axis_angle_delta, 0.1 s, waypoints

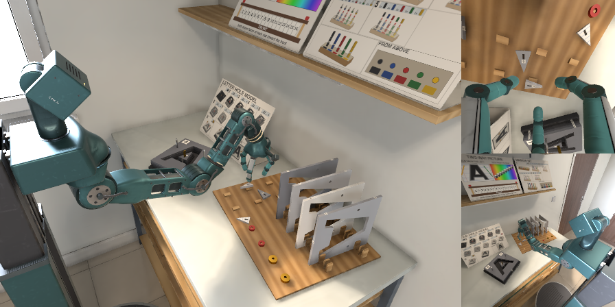R 638 48 953, -9 3 -99, -94 33 10, 69, tips 0 -46 152, 36 21 152, -36 21 152. Base. Camera 55 -792 1713, 42 72 -55, 87 -50 1

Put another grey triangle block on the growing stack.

position: 0.0 0.0 -2.5; rotation: 0.49 0.75 0.45 0.1; gripper: 6.4; thumb: 0.0 0.5 0.0; index: -0.1 0.0 0.0; middle: 0.2 0.0 0.0
base: 0.0 0.0 0.0
